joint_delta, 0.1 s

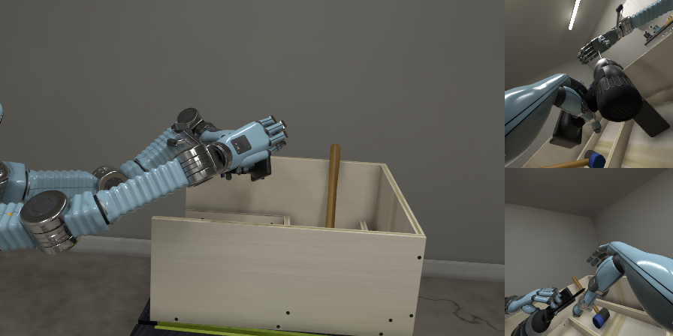R joints 113 38 -48 36 137 -44 -4, 794 70 403, -17 88 -45, 82 38 43, 108, tips 16 23 126, 25 155 127, 7 155 128, -12 156 122, -27 152 106. L joints 86 46 31 50 70 -91 -56, 758 291 266, 39 -34 -86, -52 69 -51, 50, tips 18 -49 129, 24 -112 128, 6 -119 128, -12 -124 123, -28 -121 108. Torso joints 172. Camera 844 -1380 766, -2 96 -28, 100 4 6

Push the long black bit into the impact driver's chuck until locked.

R513549465549452486512500t500500500i500500500m500500500r500500500l499503497 L489503521523524476535485t500488500i500505498m500509497r500503500l500503501
